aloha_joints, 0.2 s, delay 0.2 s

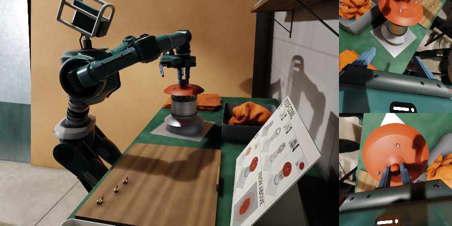R joints 113 21 -97 83 -69 94 -49, 480 -64 1057, 0 0 -100, 93 36 0, 25. L joints 129 63 -124 109 -38 55 -54, 441 172 1056, 11 -71 -69, -99 -15 1, 104. Torso joints 348. Base. Camera 362 -1237 1311, 4 94 -33, 100 -5 -3
[2.253, 1.104, -2.161, 1.897, -0.660, 0.955, -0.940, 0.94, 1.971, 0.360, -1.688, 1.455, -1.204, 1.643, -0.850, 0.23, 0.348, 0.000, 0.000, 0.000]

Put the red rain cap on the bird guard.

[2.255, 1.104, -2.161, 1.899, -0.661, 0.955, -0.937, 0.94, 1.973, 0.373, -1.685, 1.482, -1.204, 1.641, -0.849, 0.00, 0.348, 0.000, 0.000, 0.000]
